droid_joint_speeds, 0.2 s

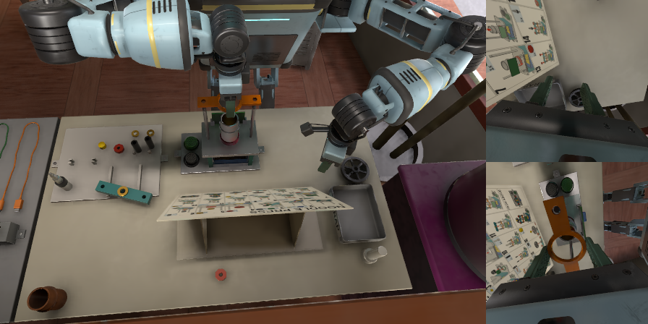R joints 138 29 -91 124 -67 87 4, 341 -77 264, 0 0 -100, -100 -1 0, 67. L joints 127 42 -107 112 96 -79 -47, 459 183 143, 0 0 -100, -91 42 0, 54. Torso joints 428. Base. Camera 808 -98 866, -44 6 -90, 7 100 4

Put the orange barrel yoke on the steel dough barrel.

[0.02, -0.01, -0.09, 0.03, -0.04, -0.08, 0.00, 0.48, 0.00, 0.00, 0.00, 0.00, 0.00, 0.00, 0.00, 0.51, -0.001, 0.000, 0.000, 0.00]
